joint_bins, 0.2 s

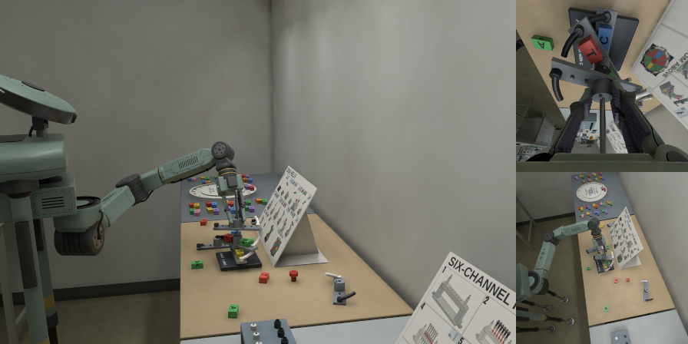R joints -64 97 69 89 55 94 -122, 724 49 1011, 0 -53 -85, 100 -4 2, 29. Torso joints 616. Base. Camera 252 -1384 1478, 35 91 -20, 93 -37 -2

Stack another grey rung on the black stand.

127 125 131 131 131 125 129 0 128 128 128 128
